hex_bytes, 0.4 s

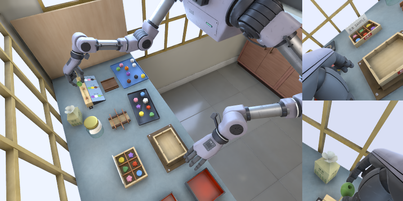R -411 679 622, 12 98 -18, -84 0 -55, 14, tips 14 25 124, 22 62 126, 5 44 63, -12 43 56, -28 40 51. L 193 746 256, 0 100 0, 88 0 47, 96, tips 15 12 123, 26 -105 124, 5 -106 125, -16 -106 122, -40 -102 103. Base. Camera 1654, -1 81 59, 100 2 0

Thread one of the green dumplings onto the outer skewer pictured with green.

78F8069FA800800800FFF800800800800800800800800800800800800800800800800800800800800800000800800800800800800800800800800800800800800800800800800
